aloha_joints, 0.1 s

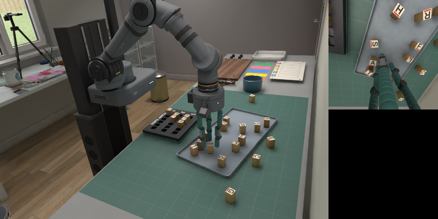R joints 63 -66 41 98 -13 49 -153, 528 -120 44, 0 -1 -100, 60 80 0, 37. Torso joints 738. Base. Camera 791 -808 546, -48 76 -44, 87 48 -11
[1.092, -1.146, 0.710, 1.702, -0.230, 0.847, -2.665, 0.29, 0.738, 0.000, 0.000, 0.000]

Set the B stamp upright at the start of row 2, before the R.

[1.094, -1.146, 0.730, 1.703, -0.223, 0.822, -2.659, 0.11, 0.738, 0.000, 0.000, 0.000]
